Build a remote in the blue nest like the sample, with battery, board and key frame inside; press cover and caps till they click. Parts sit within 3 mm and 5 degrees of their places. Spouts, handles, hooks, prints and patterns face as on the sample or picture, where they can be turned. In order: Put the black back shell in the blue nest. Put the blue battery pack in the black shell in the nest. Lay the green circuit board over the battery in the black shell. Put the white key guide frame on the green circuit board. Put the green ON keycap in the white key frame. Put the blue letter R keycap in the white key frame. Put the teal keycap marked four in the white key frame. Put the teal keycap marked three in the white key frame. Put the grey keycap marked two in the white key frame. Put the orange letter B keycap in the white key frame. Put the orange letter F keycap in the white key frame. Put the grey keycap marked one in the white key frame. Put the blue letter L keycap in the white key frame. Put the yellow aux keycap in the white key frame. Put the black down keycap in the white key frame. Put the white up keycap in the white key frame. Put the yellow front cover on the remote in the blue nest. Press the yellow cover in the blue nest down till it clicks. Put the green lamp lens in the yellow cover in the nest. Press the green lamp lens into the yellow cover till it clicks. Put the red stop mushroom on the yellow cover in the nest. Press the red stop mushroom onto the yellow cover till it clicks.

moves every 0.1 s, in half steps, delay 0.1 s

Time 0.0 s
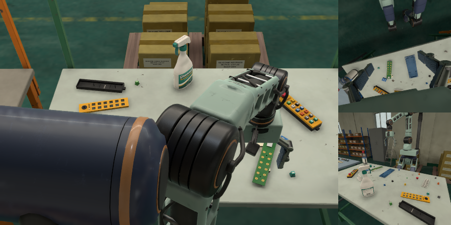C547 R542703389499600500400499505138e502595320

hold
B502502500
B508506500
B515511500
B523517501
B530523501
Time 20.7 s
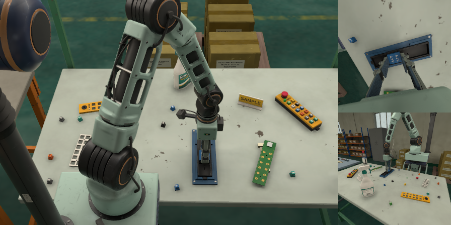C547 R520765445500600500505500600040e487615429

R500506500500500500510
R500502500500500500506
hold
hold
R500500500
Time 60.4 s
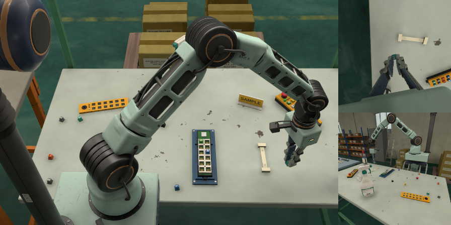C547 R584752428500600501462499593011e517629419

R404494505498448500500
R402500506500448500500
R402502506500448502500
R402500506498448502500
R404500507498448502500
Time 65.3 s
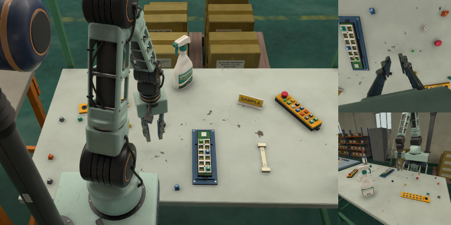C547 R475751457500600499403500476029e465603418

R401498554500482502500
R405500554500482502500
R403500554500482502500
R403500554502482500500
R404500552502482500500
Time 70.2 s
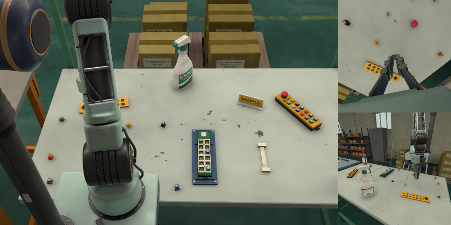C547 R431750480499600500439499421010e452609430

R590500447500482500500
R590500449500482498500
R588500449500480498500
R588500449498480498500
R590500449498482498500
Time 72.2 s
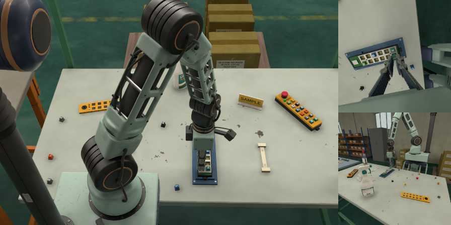C547 R516759431498600499496499400010e496608405

R500504502
hold
R500500500
hold
hold
hold
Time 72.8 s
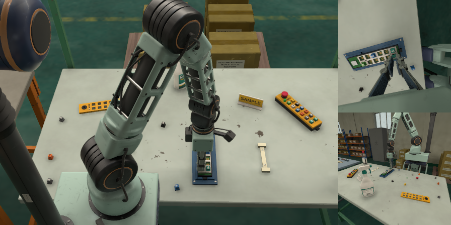C547 R516760431499600499496499400010e497608406

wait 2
R500502498
R500504498
R500506498
R500508500
R500510500
hold
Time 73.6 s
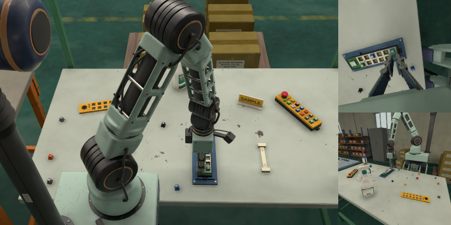C547 R515762430499600499495499400010e498609407

R500504500500500498505
hold
hold
hold
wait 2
R500472500
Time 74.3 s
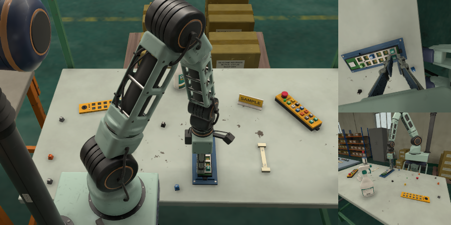C547 R515763430500600499495499400016e498609408

R500450500
R500462500
hold
hold
hold
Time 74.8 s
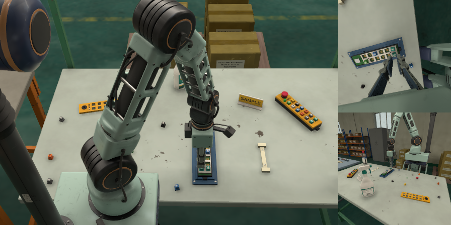C547 R515755431500600499495499400016e493605402

hold
hold
B496501500
B486505500
B472510499
B460515499
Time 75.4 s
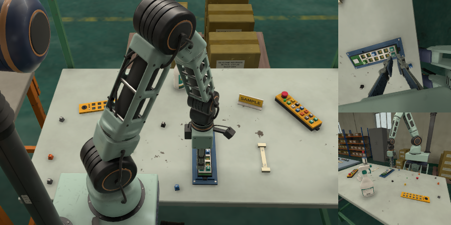C547 R515756428500600499495499400016e492605400

B451518499
B446520499
B447520499
B453518499
R500500500 B464514499
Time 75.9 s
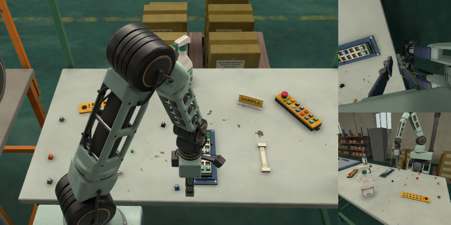C547 R504756402500600499495499400016e482605374

B475509499
B489504500
hold
hold
hold
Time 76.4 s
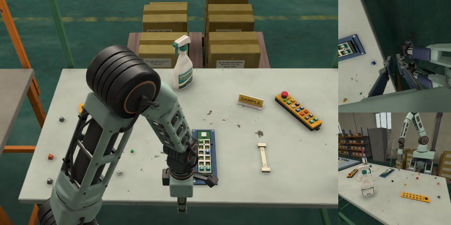C547 R500756391500600499495499400016e477605363

hold
hold
R483498511500500500513
R465496521
R442496533
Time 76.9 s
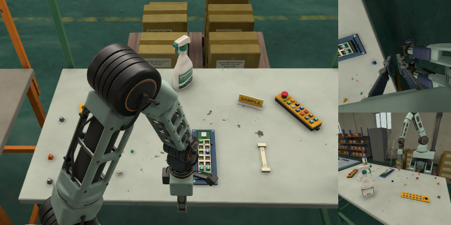C547 R498756392500600499495499400019e476605364

R427498539500502500500
R414500545
R408500548500504502500
R404500546
R401500543502504502500
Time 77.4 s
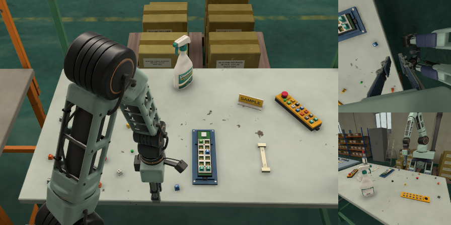C547 R478755403500600498493498400029e466604372

R399500541
R399500539500502502500
R398502537500504502500
R398502535
R395500531500504502500
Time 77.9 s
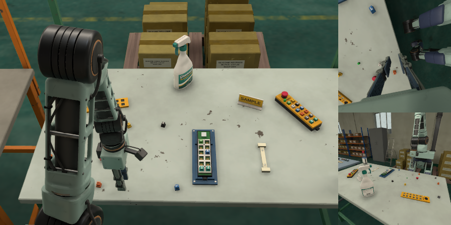C547 R451755414501600499490499401029e452604379

R397500527
R396500523500502502500
R394500523502504502500
R396500519
R395502517500502502500
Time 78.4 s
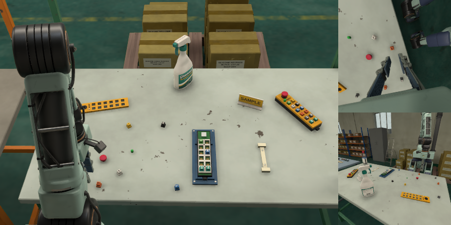C547 R423755421501600499487499401029e438606385

R395502513500504502500
R395504511
R410516507500502502500
R430528506
R456534504
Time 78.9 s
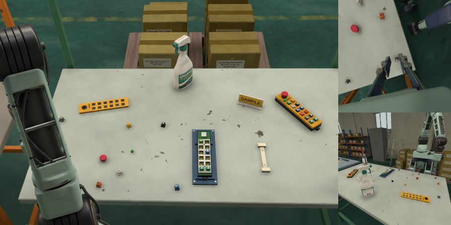C547 R395757425501600499484499401029e423611390

R482532503
R496522499
R500510500
R500504500
hold
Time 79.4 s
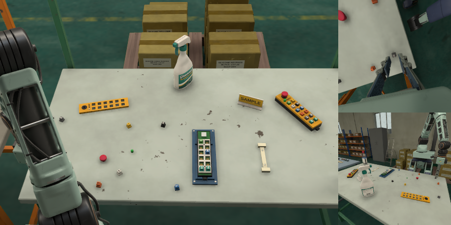C547 R389763425500600499484499401029e417616395

hold
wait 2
R502510502
R502518502
R500520502
R498518500
